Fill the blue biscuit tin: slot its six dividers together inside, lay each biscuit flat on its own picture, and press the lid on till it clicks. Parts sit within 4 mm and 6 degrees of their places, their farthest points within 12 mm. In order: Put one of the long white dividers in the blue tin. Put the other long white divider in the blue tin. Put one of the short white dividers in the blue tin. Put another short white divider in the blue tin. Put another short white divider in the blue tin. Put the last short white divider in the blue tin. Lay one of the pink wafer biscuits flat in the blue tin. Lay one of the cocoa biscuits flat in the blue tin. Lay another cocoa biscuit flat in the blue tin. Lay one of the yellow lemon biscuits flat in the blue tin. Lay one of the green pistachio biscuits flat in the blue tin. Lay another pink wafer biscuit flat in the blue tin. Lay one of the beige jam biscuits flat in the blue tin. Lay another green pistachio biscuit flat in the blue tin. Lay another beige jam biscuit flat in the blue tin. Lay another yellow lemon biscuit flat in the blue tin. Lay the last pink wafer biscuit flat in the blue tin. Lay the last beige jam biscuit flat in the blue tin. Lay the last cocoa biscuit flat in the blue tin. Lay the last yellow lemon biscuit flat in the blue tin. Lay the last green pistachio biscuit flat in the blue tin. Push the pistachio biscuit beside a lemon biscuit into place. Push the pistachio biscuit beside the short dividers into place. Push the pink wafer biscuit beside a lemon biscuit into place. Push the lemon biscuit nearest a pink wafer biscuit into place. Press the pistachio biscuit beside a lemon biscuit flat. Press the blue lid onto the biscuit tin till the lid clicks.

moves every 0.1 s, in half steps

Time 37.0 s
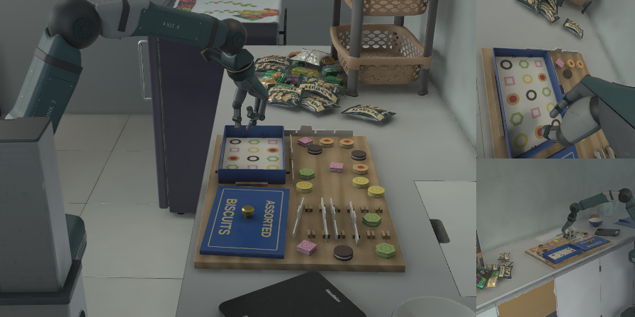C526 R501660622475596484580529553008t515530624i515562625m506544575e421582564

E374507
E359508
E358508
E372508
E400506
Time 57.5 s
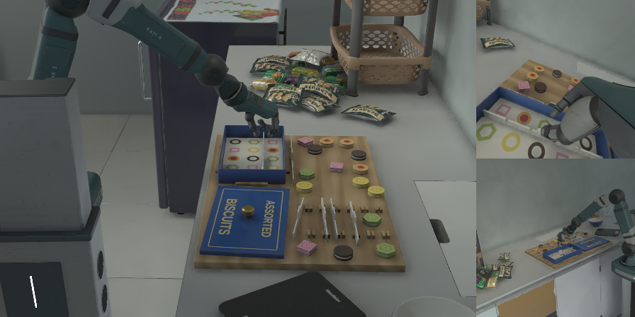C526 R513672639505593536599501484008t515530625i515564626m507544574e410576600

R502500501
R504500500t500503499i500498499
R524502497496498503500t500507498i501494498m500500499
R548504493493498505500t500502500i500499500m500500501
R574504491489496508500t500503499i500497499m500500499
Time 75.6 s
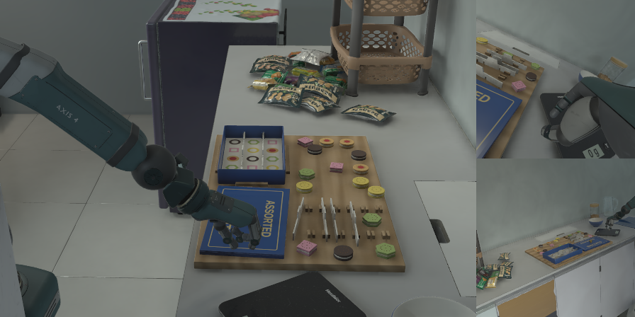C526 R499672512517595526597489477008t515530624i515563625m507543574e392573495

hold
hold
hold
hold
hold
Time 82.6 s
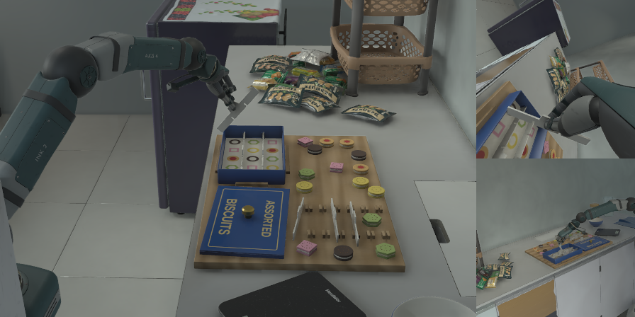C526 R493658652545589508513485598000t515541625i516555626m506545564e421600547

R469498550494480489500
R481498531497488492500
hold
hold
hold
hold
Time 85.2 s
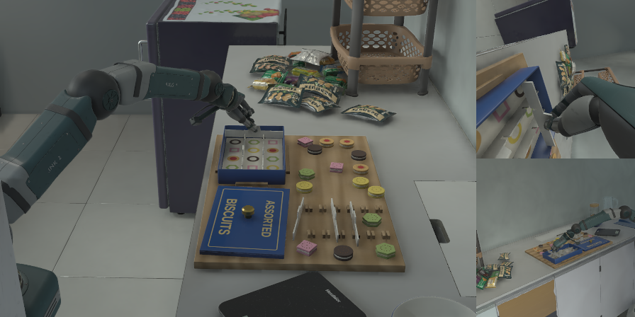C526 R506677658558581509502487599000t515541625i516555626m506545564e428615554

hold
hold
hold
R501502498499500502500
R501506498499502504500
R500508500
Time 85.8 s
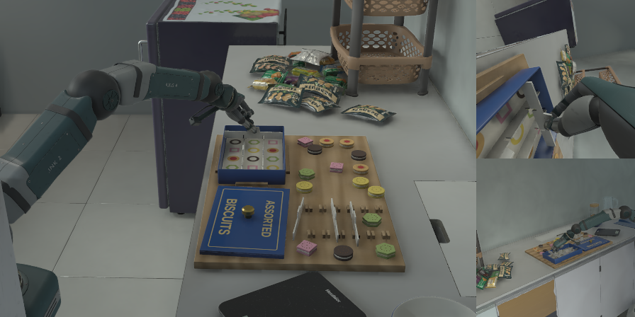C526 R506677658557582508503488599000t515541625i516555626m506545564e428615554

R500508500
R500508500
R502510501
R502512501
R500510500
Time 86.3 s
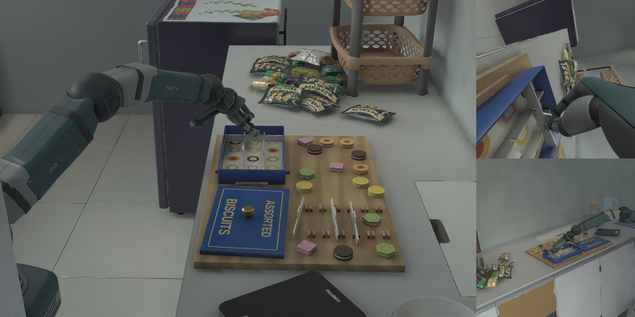C526 R506680658557582508503488599000t515541625i516555626m506545564e429616555

R498508499
R496506500
R496504500
R496504500
R498506499t502507498
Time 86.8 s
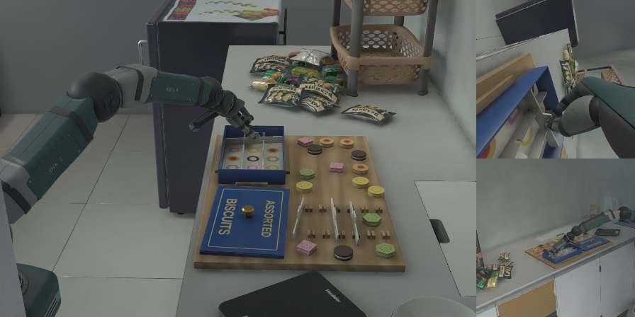C526 R505681658557582508503488599000t515541625i516555626m506545564e429616555

R500508500501498498500
R502508501
R502508501
R502508501
hold
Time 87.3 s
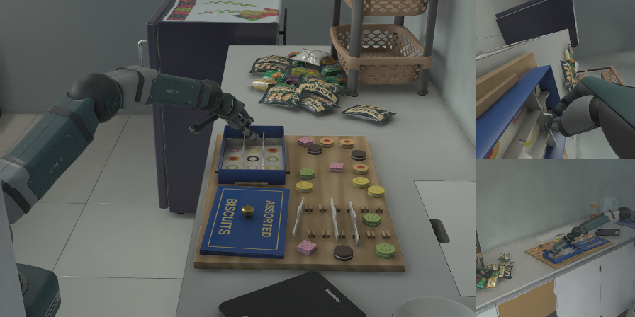C526 R506683658557581509503487599000t515541625i516555626m506545564e429617555

hold
Rt501503499i500496499
R501502498t500499500i500499500
R501500498500500500500t500498500i500502500
R500496500t500496500i500504500
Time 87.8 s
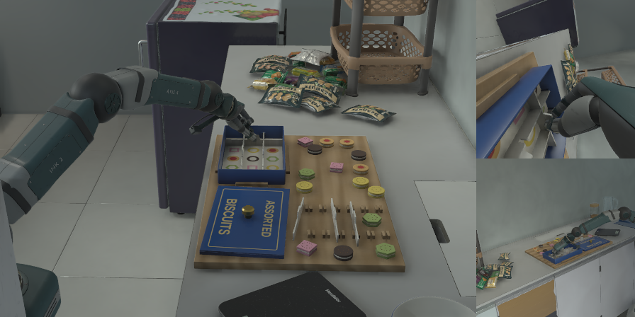C526 R506683658557581509503487599000t515540625i516556626m506545564e429617555

R500488500t500489500i499510499m500500502
R500478500t500490500m500498504
R500466500t500493500i499505500m500498505
R500458500m500500502
R500470500i500499500m500500502
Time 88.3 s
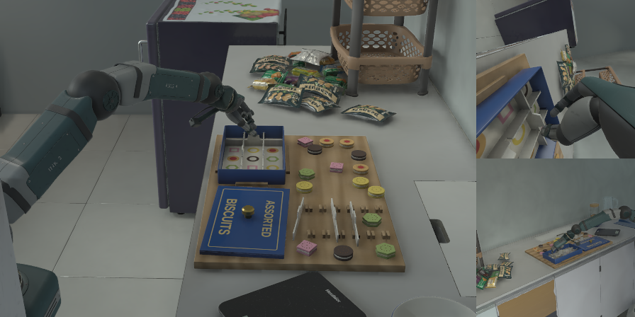C526 R506678658557581509503487599009t515530625i515565626m506543569e428615554

R500488500m500500502
Rm500500502
Ri500499500m500500502
R501498498m500500502
R503492486502504505500m500500502
R507484471505512509500m500500502
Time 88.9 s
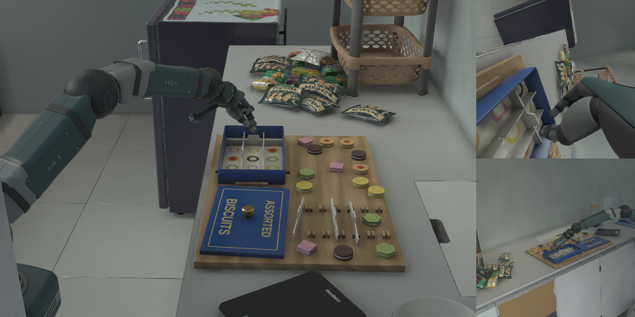C526 R506675657557582508504487599008t515530625i515563626m507543572e428613553

R513484451509518514500m500500502
R518490438514524518500m500501502
R521496431515528521500
R522498429515530521500
R522500427515530521500
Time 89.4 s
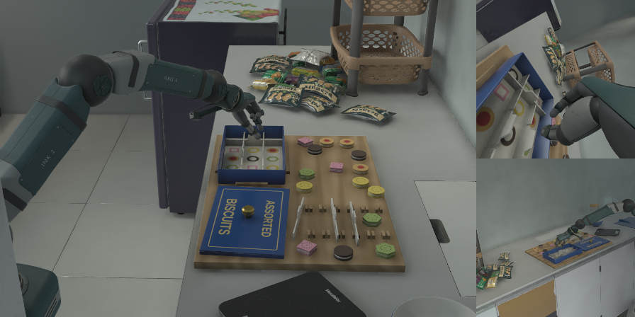C526 R509673643546588508525479595009t515530625i515563625m507544574e428603545

R522498429515530521500
R520498428516530519500
R522498427516530519500
R520500428516530519500
R520500428516530519500
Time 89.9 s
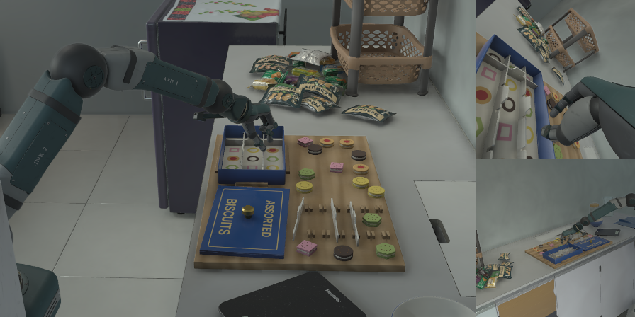C526 R514673623531594512555472579009t515530625i515563625m507544574e427596535

R520500428517530517500
R522498429517530517500
R522500429517530517500
R520500428518530515500
R520500428518530515500
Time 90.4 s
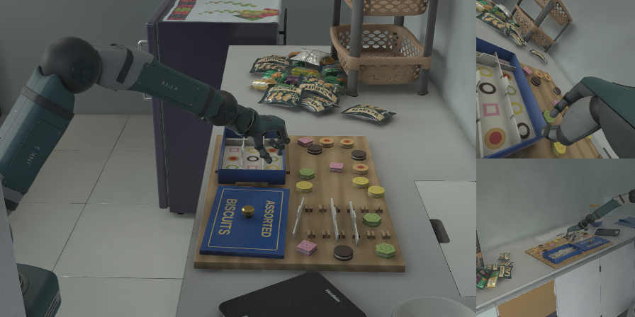C526 R518673606520596521578472556009t515530625i515563625m507544574e426590527

R520500428519530516500
R519500430520530514500
R519502430518530514500
R520500428518530514500
R520500428520532514500
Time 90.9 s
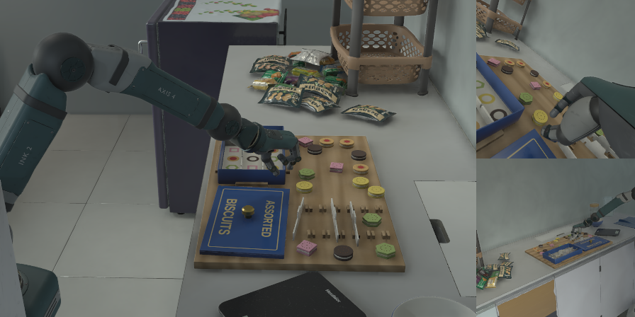C526 R523673588515593533593476528009t515530625i515563625m507544574e425587519

R517500429520532514500
R517502429519530512500
R517502429519530512500
R517502429519530512500
R514506430519530512500
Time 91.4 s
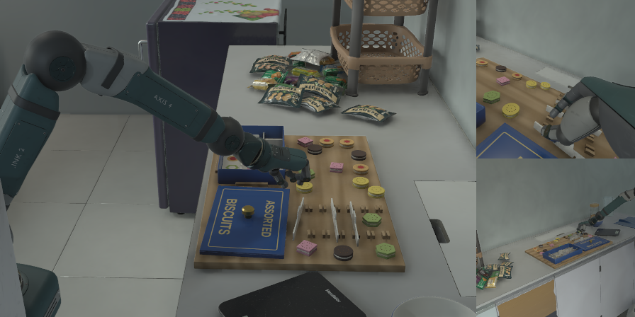C526 R527673571515588546599485497009t515530625i515563625m507544574e424584513

R514510437518528509500
R513518451515522506500
R508522469509514504500
R504516484
hold
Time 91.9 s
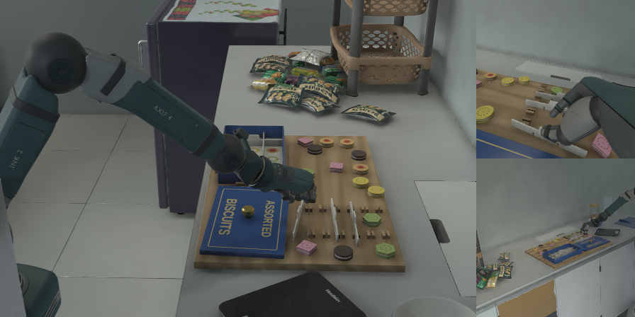C526 R529677561519583552597491479009t515530625i515563625m507544574e425584510

R501500498
hold
R500504500
R499518502
R500532504
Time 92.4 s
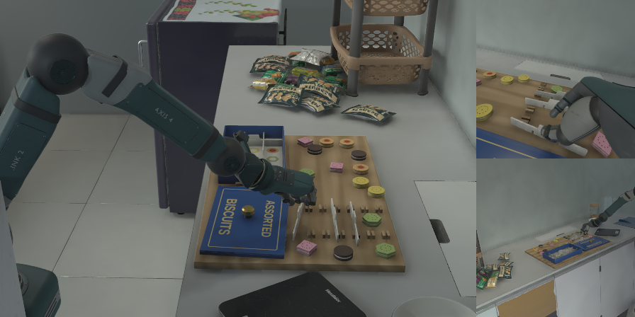C526 R529678561519583552597491480009t515530625i515563625m507544574e426585511

R500538504
R500532504
R499518502
R500506500
hold
Rt500506500i500495500
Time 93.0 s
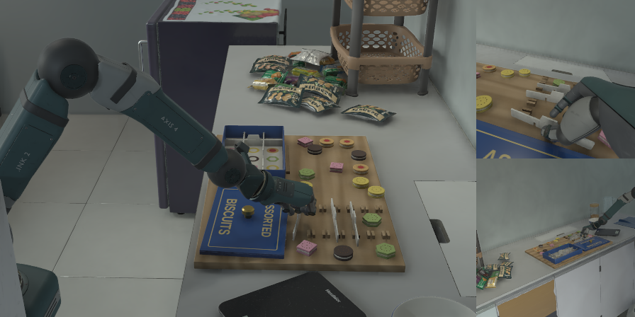C526 R529684562518583552598491480009t515530625i515563625m507544574e430587512

hold
Rt500506500i501494500
Rt500506500i501494500
Rt500506500i501495500
Rt500506500i501494500
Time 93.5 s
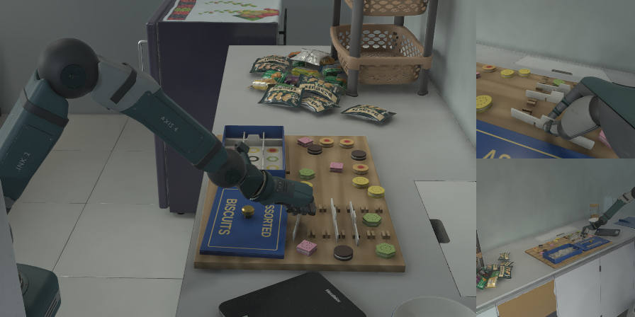C526 R529684562518583552598491480000t515538625i516555626m507544574e430587512

Rt500503499i500497499
Rt501506497i501493497m500500498
R500496500t500507497i501492497m500500497
R500480500t501511497i501493498m500500497
R499456502m500500497
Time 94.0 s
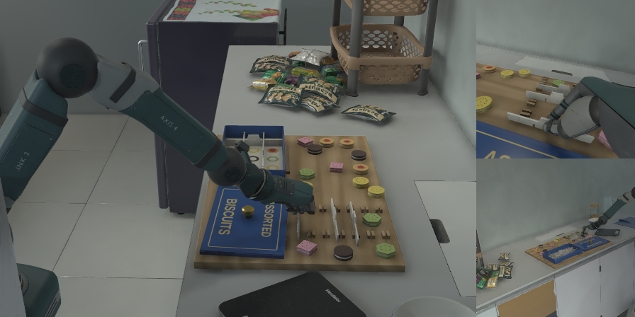C526 R529683562518583552598491480000t515538625i517551625m507544572e429587512

R496428505498498499500m500500497
R492412514496494499500m500500497
R485424533489484496500
R476452551481474493500m500500497
R471476562478468489500
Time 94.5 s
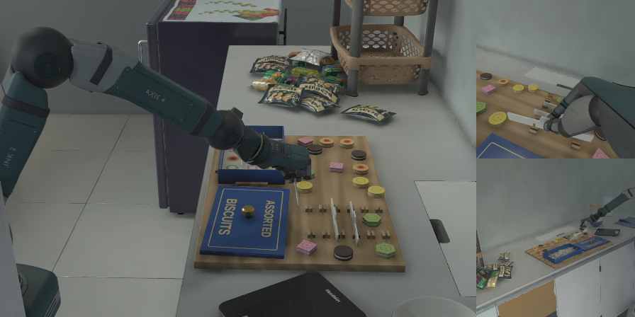C526 R526666567516586548599487491000t515540625i516553626m507544568e420582510

R468488565478468489500
R468492565478468489500m500501498
R468492565478468489500
R468494565481468488500
R468494565481468488500
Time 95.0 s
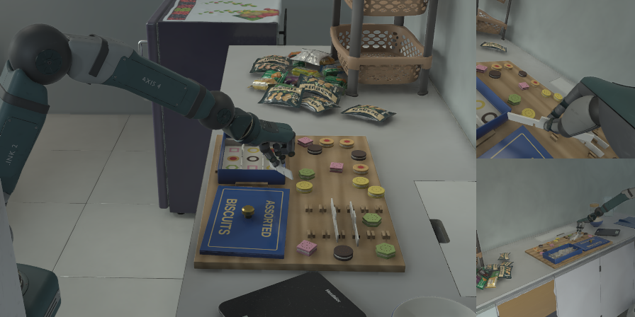C526 R519663583513593534595478522000t515540625i516553626m507545565e418582514

R466494564481468488500
R466494564482468486500
R466494564482468486500
R466496564482468486500
R466494564482468486500
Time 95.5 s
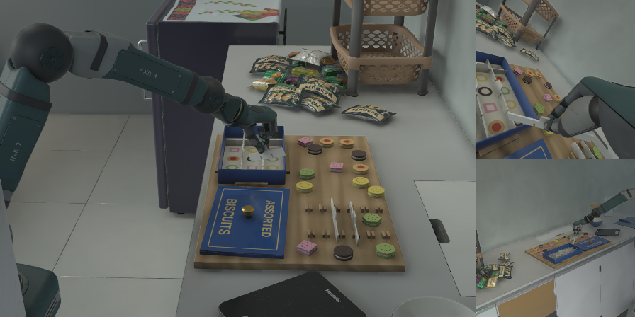C526 R511662597516596523583475549000t515540625i516553626m507545565e417583519

R464494563482468485500
R466494564482468485500
R466496564482468485500
R464494563482468485500
R464494563483468483500
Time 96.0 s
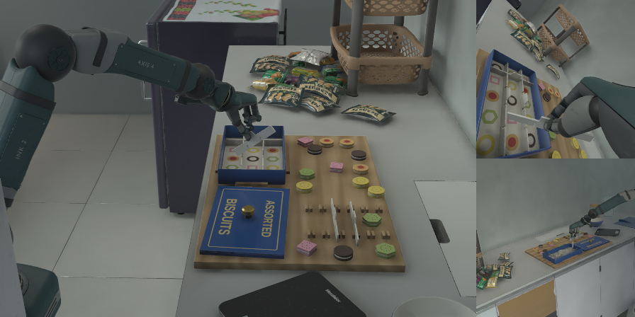C526 R503661614525596511559475577000t515540625i516553626m507545565e417585525

R464496563485468483500
R464496563485468483500
R462494563485468483500
R462494563486468482500
R464496563486468482500
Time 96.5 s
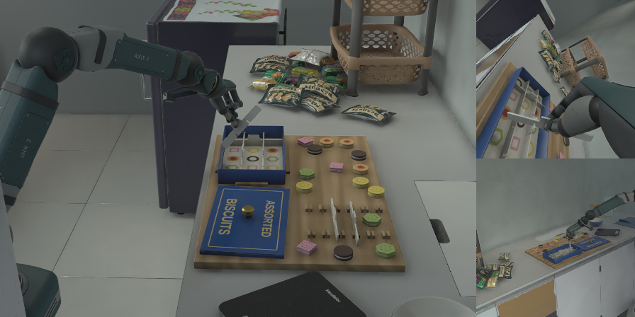C526 R495659628537593507534480592000t515540625i516553626m507545565e416588532

R464496563486468482500
R465496561486470482500
R465496555488472482500
R472498545491478486500
R481498531494484489500
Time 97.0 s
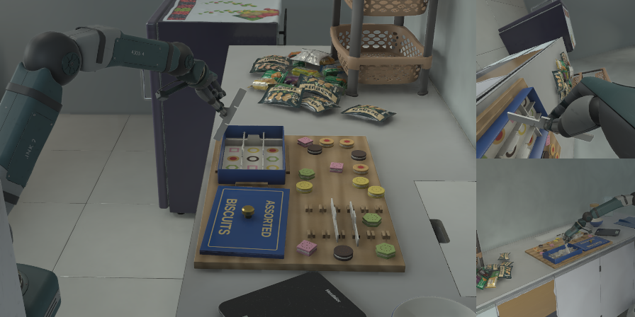C526 R487658644551586507504489599000t515540625i516553626m507545565e415592540

R489498517
hold
hold
hold
R504510500503504503500
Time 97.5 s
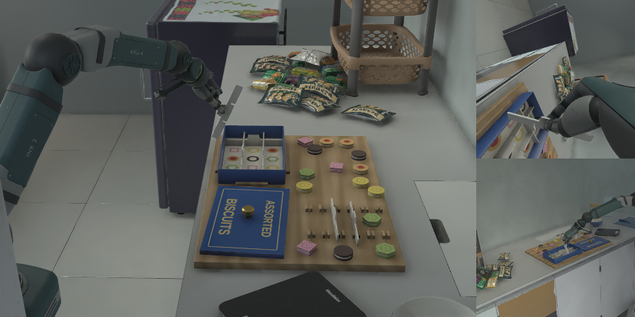C526 R485658646552585508500490600000t515540625i516553626m507545565e415593541

R509520499506508507500
R518526498505510509500
R526524499505508504500
R537522498503506499500
R546520497500502494500
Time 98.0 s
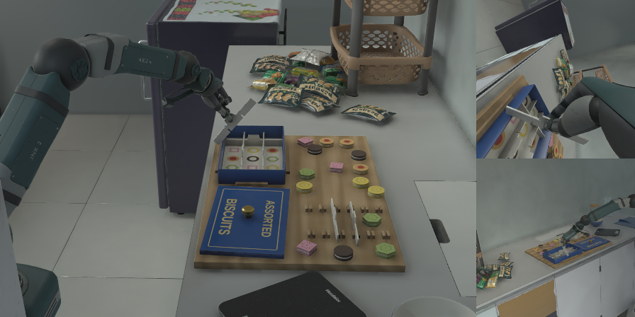C526 R491664646550586508508487599000t515540625i516553626m507545565e418596542

R548522497499500491500
R546528499500500489500
R539538498499500491500
R535540499500500494500
R529540496500500494500
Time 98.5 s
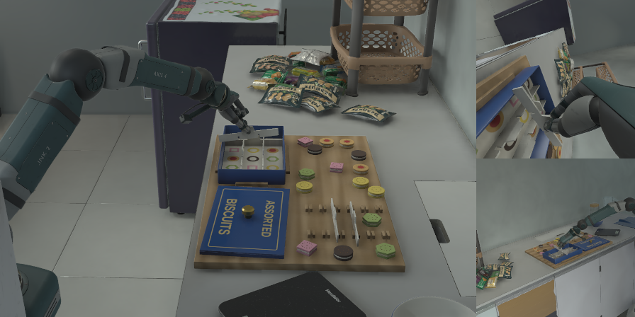C526 R503673645556582507507487599000t515540625i516553626m507545565e424602546

R522532498
R513518499
R504506500501500498500
hold
Rt503510497
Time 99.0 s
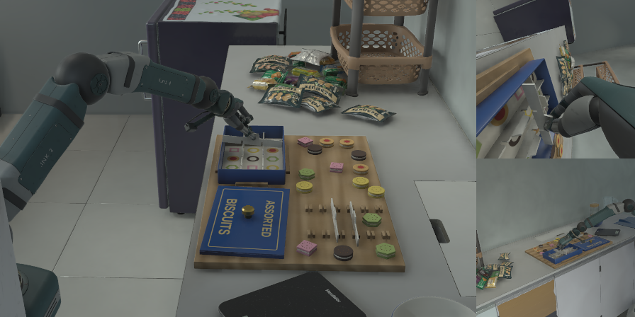C526 R505676645558581507506486599000t515540625i516553626m507545565e426604547

R500500500
R503502499499500502500
R504502500499502502500
R506504500501502503500
R506504500501502503500
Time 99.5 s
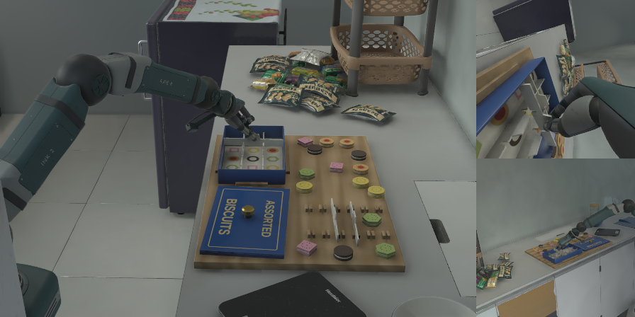C526 R506677645557582507508487599000t515540625i516553626m507545565e426605547

R500502500
R498502499
hold
R498500499
hold
hold
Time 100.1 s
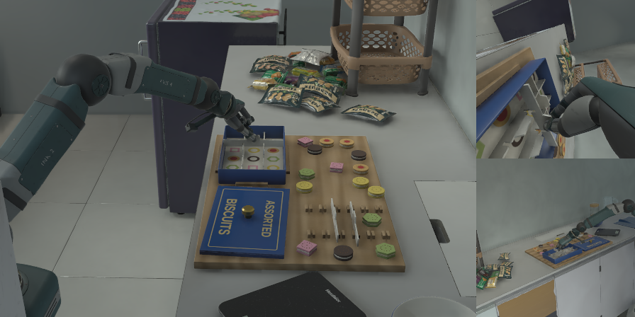C526 R505677645556582507508486599000t515540625i516553626m507545565e426605547

R500502500497498501500
R499504502496498500500
R499506502
R500506500
R501510498
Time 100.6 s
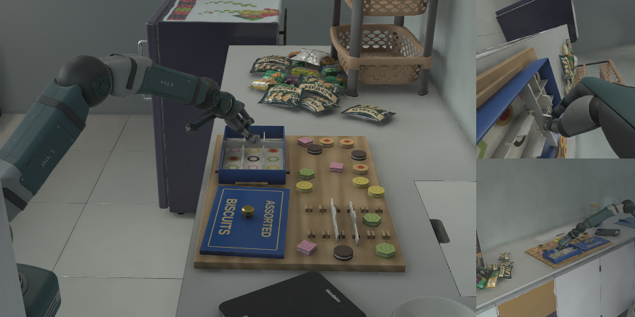C526 R505678645556583506507488599000t515540625i516553626m507545565e426605547

R502512501
R502512501
R500512500
R498510499
R498508499
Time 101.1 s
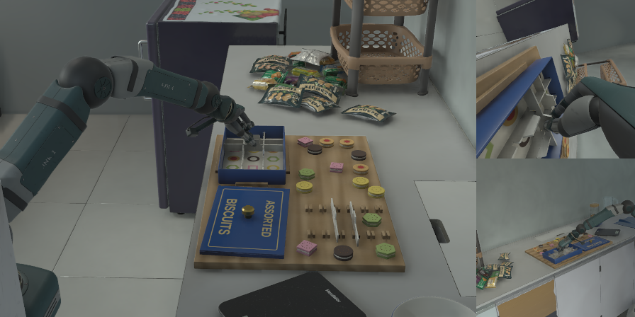C526 R505681645556582506507488599000t515540625i516553626m507545565e427606548

R497506501
R496506500
R497508501
R500510500
R502512501
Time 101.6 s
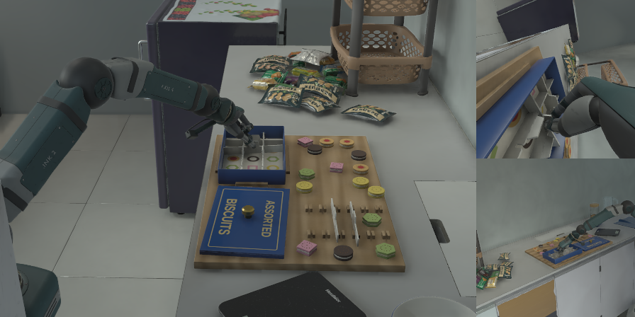C526 R505682645556583506507488599000t515540625i516553626m507545565e427607548

R502508501
R502506501
hold
hold
Rt502507498i501494498
R500498500t500502499i500498499
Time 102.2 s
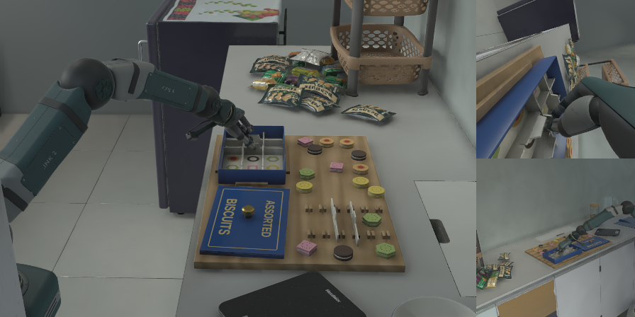C526 R505683645556583506507488599000t515540625i516553626m507545565e427607549

Rt500499500i500501500
R500496500t500497500i499504501
R500488500t500496500i498510502
R500478500t501490499i499513499m500499504
R500466500t501492499i499511499m500500506
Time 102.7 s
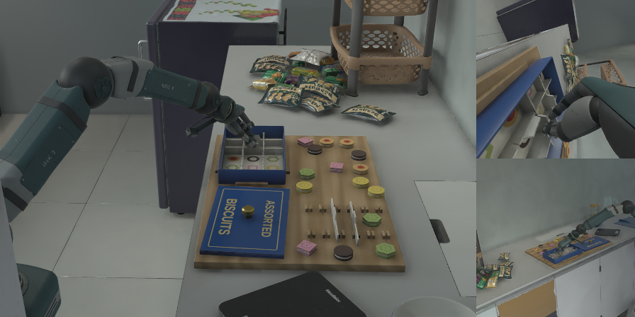C526 R505680645556583506507488599005t515532625i515561627m507544567e427606548

R500460500t500495499i499505498m500501505
R500470500t500499500i500502500m500501503
Rt500501500i500499500m500500502
hold
Rm499500502
R501498496
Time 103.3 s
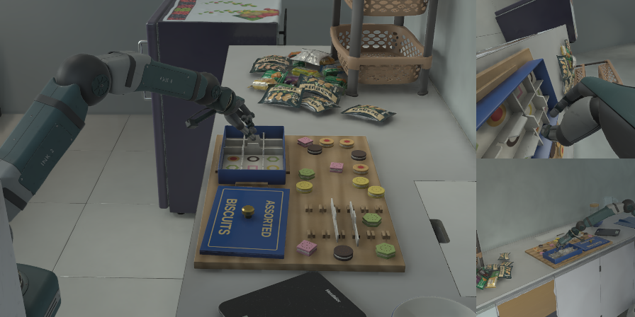C526 R505675645556583506507488599009t515530624i515564626m507545572e426605547

R507492488501504503500m500500501
R515486474505512509500m500499501
R524486456509520514500
R532490442512526518500m500499501
R536494435514528518500
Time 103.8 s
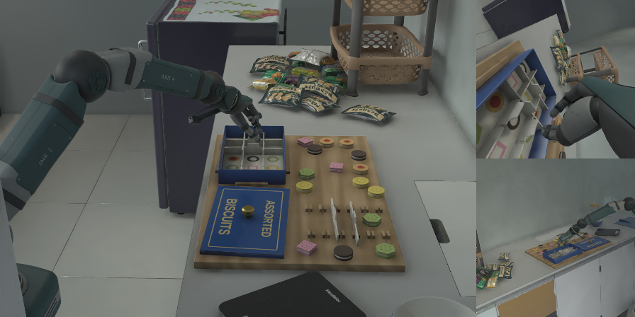C526 R509673637549587504521484596009t515530624i515564626m506544573e427601543

R537498433514530518500m500500501
R537500433513530520500
R538500431513530520500
R538498431514530518500
R536498430515530517500
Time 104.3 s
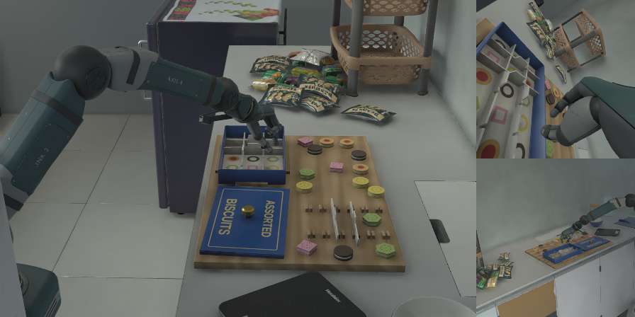C526 R517673622536593504546478586008t515530624i515564626m506544574e429597535

R536500430515532517500
R538500431517532517500
R537500433515532517500
R535498432516530515500
R535500432516530515500
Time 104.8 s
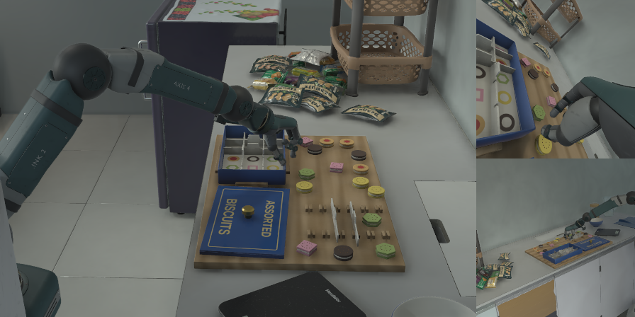C526 R526673603523597510573476564009t515530624i515564626m506544574e431594528

R536500430518532515500
R536500430518532515500
R535498432516532513500
R535500432516532513500
R534502430516532513500
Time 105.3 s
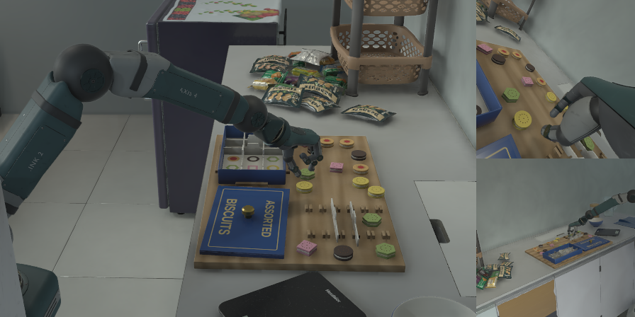C526 R535673586514597520591479536009t515530624i515564626m506544574e433593522

R534502430517532511500
R533500431517532511500
R533500431519532512500
R533502431519532512500
R532504431518530509500
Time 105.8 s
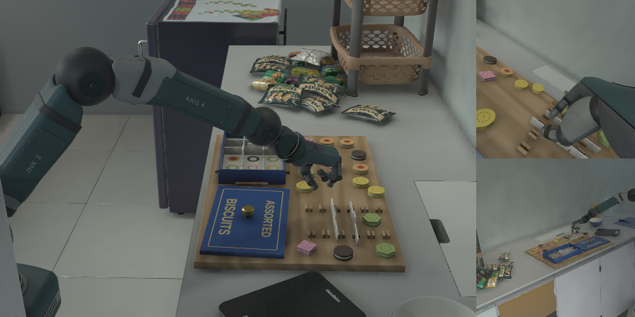C526 R543673570511594533599486506009t515530624i515564626m506544574e435592516

R529508436516528508500
R523516453512522507500
R514522469507514503500
R508516486504506501500
hold
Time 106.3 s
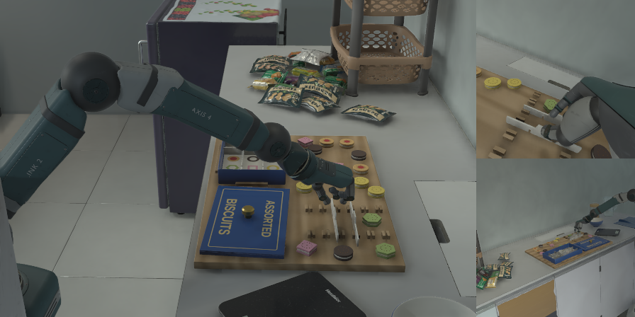C526 R548677560513591540599491488009t515530624i515564626m506544574e438593513

hold
hold
R500516500
R500532504
R502540505502500501500
R501534503
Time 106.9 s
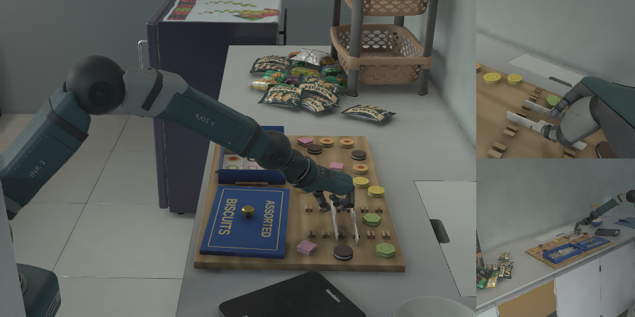C526 R549682560513591540599492488009t515530624i515564626m506544574e440595514

R500518500
hold
R500500500501500498500
Rt500504500i501494500
hold
